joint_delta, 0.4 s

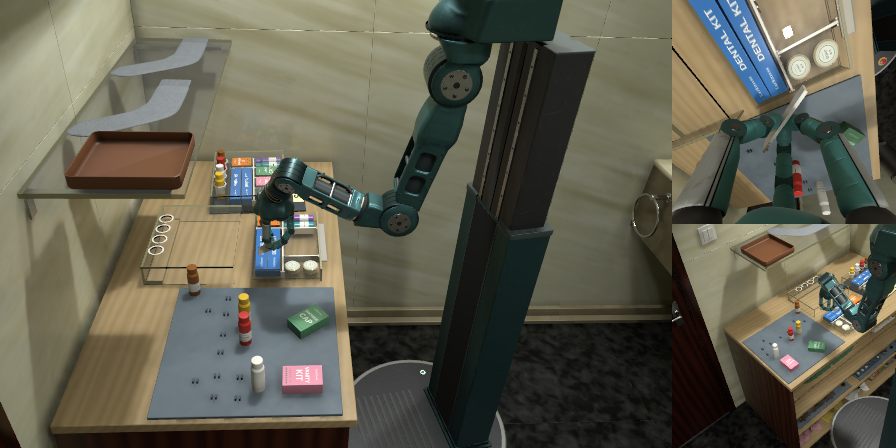R joints 14 7 110 -29 -89 -136, 428 -143 130, 1 1 -100, -42 91 0, 0, tips 0 -12 152, 6 3 151, -6 3 151. Torso joints 752. Base. Camera 592 1033 1014, -22 -79 -57, -97 24 4

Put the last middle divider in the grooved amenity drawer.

R664490489461477572505t500517491i481490486m517490487 B500500500
